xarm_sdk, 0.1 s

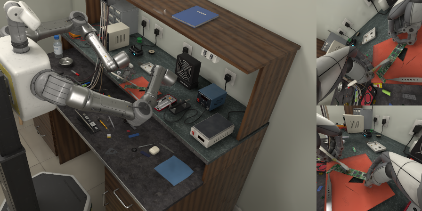R 720 -79 172, -34 37 -87, 73 68 0, 0, tips 19 46 122, 21 57 124, 7 48 68, -11 46 61. L 634 31 208, -10 17 -98, -89 -45 1, 6, tips 17 -38 134, 25 -60 135, 6 -60 135, -11 -60 131. Base. Camera -344 -1241 1341, 55 55 -63, 75 -65 9
right.set_servo_cartesian([720.4, -78.6, 171.5, 179.8, -29.8, 133.0])
right.set_gripper_position(0)
right.move_thumb(19.0, 46.2, 121.9)
right.move_index(20.8, 56.6, 123.7)
right.move_middle(6.7, 48.4, 68.1)
right.move_ring(-10.6, 46.1, 60.8)
left.set_servo_cartesian([633.5, 31.5, 207.8, 179.3, 11.5, -63.5])
left.set_gripper_position(49)
left.move_thumb(16.5, -38.0, 133.8)
left.move_index(25.0, -60.5, 135.3)
left.move_middle(5.6, -59.7, 134.9)
left.move_ring(-11.1, -59.5, 130.6)
base.move(0.0, 0.0, 0.0)

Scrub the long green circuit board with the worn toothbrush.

right.set_servo_cartesian([720.2, -79.6, 169.2, 179.9, -29.9, 133.0])
right.move_thumb(20.0, 55.8, 118.6)
right.move_index(21.7, 46.6, 118.7)
right.move_middle(6.7, 48.0, 68.5)
right.move_ring(-10.6, 46.0, 61.3)
left.set_servo_cartesian([640.6, 17.9, 207.2, 179.3, 11.6, -63.5])
left.set_gripper_position(0)
left.move_thumb(10.5, -60.0, 125.5)
left.move_index(23.4, -48.5, 130.7)
left.move_middle(5.6, -52.3, 131.4)
left.move_ring(-11.5, -58.6, 130.5)
